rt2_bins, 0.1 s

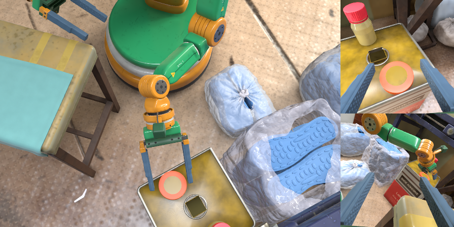R 254 -65 491, 18 95 -24, 91 -7 40, 80. L 531 230 389, 73 42 -54, 50 -86 0, 80. Camera 613 256 1137, -31 -10 -95, -33 94 0

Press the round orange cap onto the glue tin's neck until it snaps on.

0 128 128 128 128 128 128 0 128 129 122 128 128 128 0
